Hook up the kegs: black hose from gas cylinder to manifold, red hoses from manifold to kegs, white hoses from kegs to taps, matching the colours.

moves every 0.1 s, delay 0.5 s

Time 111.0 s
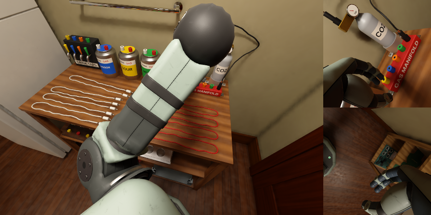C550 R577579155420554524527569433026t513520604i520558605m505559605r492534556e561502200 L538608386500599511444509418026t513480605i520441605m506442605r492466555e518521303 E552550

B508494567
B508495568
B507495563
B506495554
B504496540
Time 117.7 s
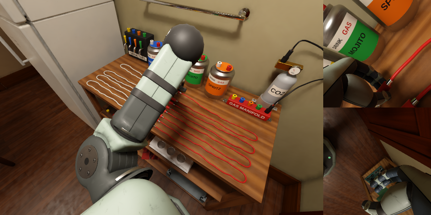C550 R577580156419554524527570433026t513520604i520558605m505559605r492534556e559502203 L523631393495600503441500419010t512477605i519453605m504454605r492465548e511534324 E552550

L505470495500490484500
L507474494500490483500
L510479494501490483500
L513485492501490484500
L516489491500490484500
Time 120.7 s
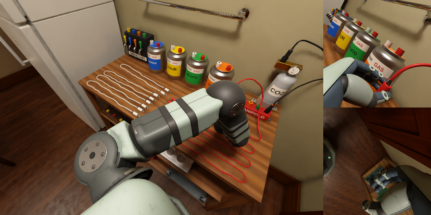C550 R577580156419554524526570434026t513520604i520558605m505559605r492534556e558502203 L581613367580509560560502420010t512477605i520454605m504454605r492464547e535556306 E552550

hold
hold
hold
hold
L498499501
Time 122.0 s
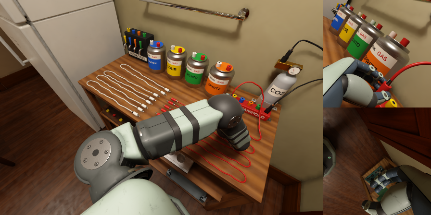C550 R577580156419554524526570433026t513520604i520558605m505559605r492534556e558502203 L584619368578507562562500422010t512477605i520454605m504454605r492464547e538566304 E552550

L517500516t502475491i498511495m503513493
L511500510500501500500
L507500506
L503500503m500510495
hold
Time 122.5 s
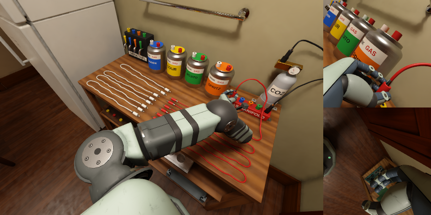C550 R577580156419554524526570433026t513520604i520558605m505559605r492534556e558502203 L593619376578504562562502422010t511477605i519454605m501455604r492464547e538572305 E552550

hold
hold
L497500500497499498500
L497501500494499496500
L497502500495499497500
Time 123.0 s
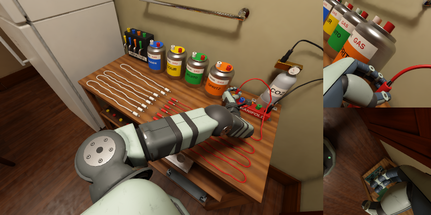C550 R577580156419554524527570433026t513520604i520558605m505559605r492534556e558502203 L598620380579504561561502421010t511477605i519455605m507454605r492464547e537578306 E552550

L498503500
L498504500499500500500t505475491i498509496
L498504500
hold
hold
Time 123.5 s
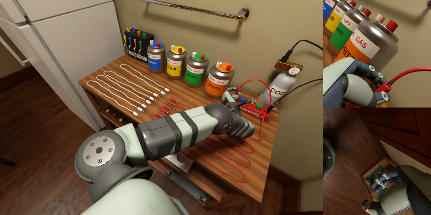C550 R577580156419554524526570434026t513520604i520558605m505559605r492534556e558502203 L597621380578505562562496422010t510477605i519455604m507454605r492464547e537576306 E552550

hold
L499500501497500500500
L499501502494500501500
L498502501
hold
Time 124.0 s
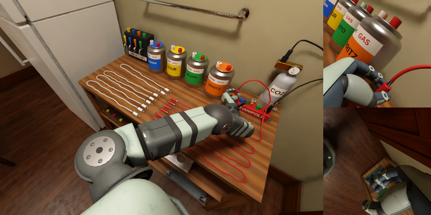C550 R577580156419554524527570433026t513520604i520558605m505559605r492534556e558502203 L597622380578506562562495422010t511477605i519455604m507454605r492464547e537577306 E552550

L499504499
L499505499t504475491m497512493
L499505499
L499505499
L499505499
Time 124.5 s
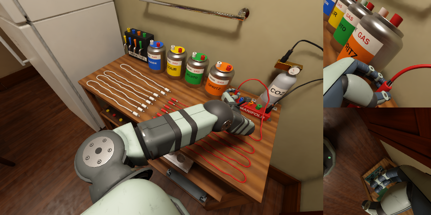C550 R577580156419554524527570434026t513520604i520558605m505559605r492534556e558502203 L597623381578509562562491422010t512477605i519454605m507454605r492464547e537574307 E552550

hold
hold
L499504499500500502500t502472488i498511495m496514492
L499504499501500504500t502471488i498512495
L499504499m496515492
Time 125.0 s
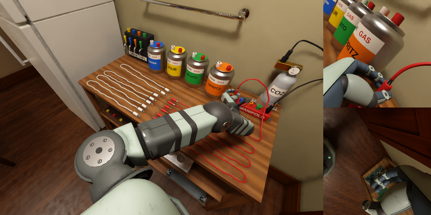C550 R577580156419554524527570434026t513520604i520558605m505559605r492534556e559502203 L597624381578509562563491422010t514477605i519454605m508454605r492464547e537576307 E552550

L499505498m497515491
L499506498
L499507499t501472488
hold
hold
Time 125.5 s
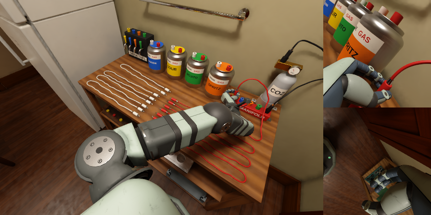C550 R577580156419554524526570434026t513520604i520558605m505559605r492534556e559502203 L597624381578511562563494422010t514476605i518453605m507454605r492464547e537576307 E552550

L498503499
L498499500t500478492i499510496m499512493
Lt500492498i500503499m500504498
Lt501500500i500499500m499500500
L498499500t501500500m498499500
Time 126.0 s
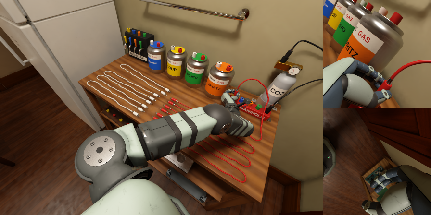C550 R577580156419554524527570434026t513520604i520558605m505559605r492534556e559502203 L598624382578510562563495422010t514476604i518453605m506453605r492464547e537578307 E552550

Lt500500499i499499500
Lt500500499i500499500m500499500
Lt500502500i500497500m500497500
Lt500505500i500492500m500491500r500501502
Lt499504500i501492500m499491500r500502505
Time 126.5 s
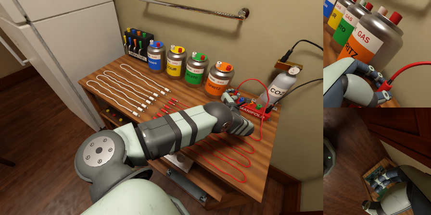C550 R577580156419554524526570433026t513520604i520558605m505559605r492534556e558502203 L597624381578511562563494422013t514478605i519452605m506452605r492464547e537576307 E552550

Lt499501500r500502506
L499499499501500500500t499498500r500501505
L500496498503501501500t500497500i501499500r500500504
L502494497505501501500t500497500
L501495498505501501500
Lr500500501
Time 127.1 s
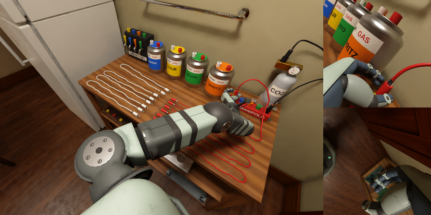C550 R577580156419554524527570433026t513520604i520558605m505559605r492534556e558502203 L597624381578511562563494422026t513483604i519444605m506444605r492466550e537576307 E552550

hold
hold
L498493500t500498500i500501500m500501500
L498487500t500493499i500503500m500504499r500500499
L498484501t500497500i500501500m500502500r500501500
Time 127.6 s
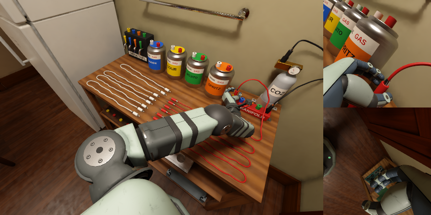C550 R577580156419554524526570434026t513520604i520558605m505559605r492534556e558502203 L598622380578509562562500421024t513479604i520443605m505442605r492466555e537577306 E552550

L499486501t500501500m501500500r500500501
L499491501i500499500m500499500r500500501
Lm500499500
hold
Lt500499500i500501500m500501500
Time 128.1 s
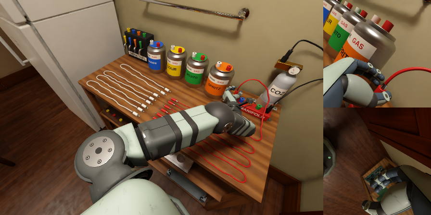C550 R577580156419554524526570433026t513520604i520558605m505559605r492534556e558502203 L598619380578509561562500421018t513475604i520444605m505444605r492466555e537575306 E552550

Lt500495500i500505500m500505500
hold
Li500505500m500505500
Lt500496500i500505500m500505500
Li500505500m500505500
Lt500496500i500505500m500505500
Lt499496500i500505500m500505500
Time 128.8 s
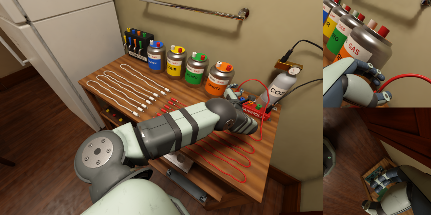C550 R577580156419554524526570433026t513520604i520558605m505559605r492534556e558502203 L598616381578509561562500421019t513476604i520445605m505445605r492466556e537571306 E552550

Lt499496500i500505500m500501500
Lt500495500i500506499
Lt500493499i500507498
Lt500494499m500502499
Lt500487496i497507498m499507498r500500499
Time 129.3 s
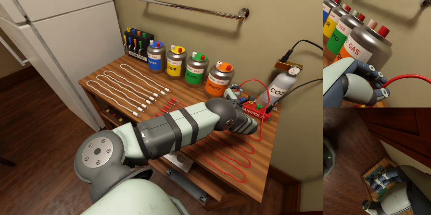C550 R577580156419554524526570433026t513520604i520558605m505559605r492534556e558502203 L598616381578509561562500421006t513471604i520452605m505452605r492466556e537571306 E552550

Lt501478491i495511496m499511495r500500497
L498499500t502471487i494514494m499514493
L498501499i495515494
L498502498t503470486r500500498
L499505498i493513494m501512493r500500498
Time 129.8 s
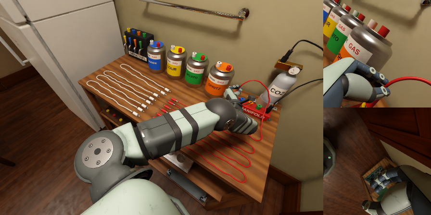C550 R577580156419554524526570434026t513520604i520558605m505559605r492534556e558502203 L598616381578509561562500421003t514470606i522456606m505453606r492466556e537571306 E552550

L499509498r500500498
L499512498r500500498
L499515498i496515494r500500498
L500517498m497511494r500500498
L500520498r500499498
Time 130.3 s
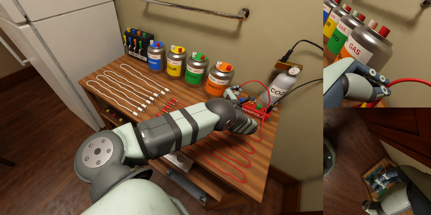C550 R577580156419554524527570433026t513520604i520558605m505559605r492534556e558502203 L598616381578509562562501421001t514471606i523458605m502456605r492466553e537572306 E552550

L499523498
L500524498i497516493m501513493r500499499
L500528496r500499499
L501531496
Li495515493r500499499
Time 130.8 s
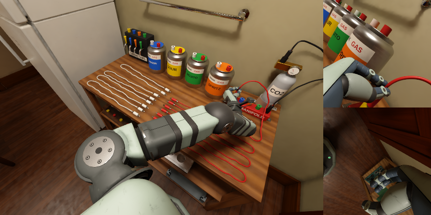C549 R577580156419554524527570434026t513520604i520558605m505559605r492534556e559503204 L599618381578506562562501422001t513470606i518457606m507456605r492466550e538576307 E552550

L501529496i494514494
hold
L501527497i496516493
L501522498i495516493
L501517498
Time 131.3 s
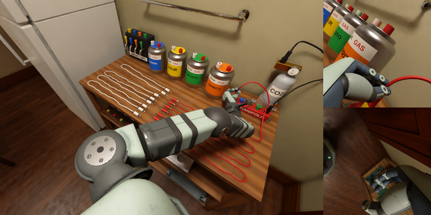C549 R578581156419554524527570434026t513520604i520558605m505559605r492534556e560503204 L599619382578504562562502422001t515470606i522457606m504456605r492465548e538580307 E552550

L501511499
L501505499
L501500499
L501495500i494515493
L501493500t498480491i496508496m501507495r500501502
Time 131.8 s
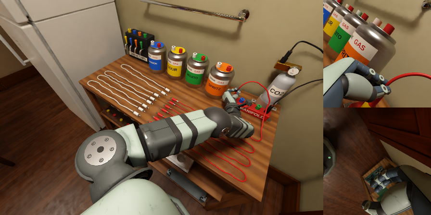C549 R578580156419554524527570434026t513520604i520558605m505559605r492534556e560503205 L599620382578504562562503422001t517469605i520456606m504455606r492464547e539580307 E552550

L500493499t496497497i499493500m501496498r500502505
Lt496510499i500488499m501487500r500502507
Lt496512500i500484500m501487501r500500506
Lt498513500i499489499m501489501r500500504
Lt499506500i499495500m501496500
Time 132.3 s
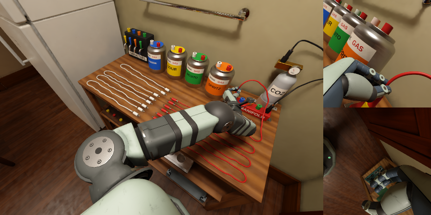C550 R577580156419554524527570433026t513520604i520558605m505559605r492534556e559502203 L598619380578509562562501422000t517469605i522457606m503456605r492464547e537574306 E552550

Lt500502500
Lt501499500i500501500m500501500
L498500500i500501500
L498501500
hold
